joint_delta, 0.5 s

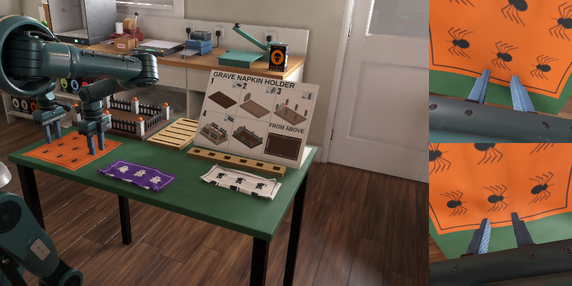R joints 77 26 -112 100 72 -66 -10, 392 -82 25, -1 0 -100, 100 0 -1, 37. L joints 73 35 -108 103 69 -67 -15, 394 131 23, 1 0 -100, -100 -1 -1, 36. Torso joints 460. Base. Camera -550 -980 634, 82 38 -42, 43 -90 2

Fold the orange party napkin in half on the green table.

R486494496485489510498500 L488495496485491511493500 B500500500
